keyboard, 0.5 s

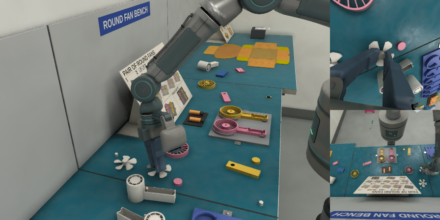R -33 553 691, 12 97 -22, 51 -25 -83, 16. Base. Camera 594, -1 46 89, 100 3 0

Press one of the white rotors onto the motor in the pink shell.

> d71 r30 w70 e4 l1 x7
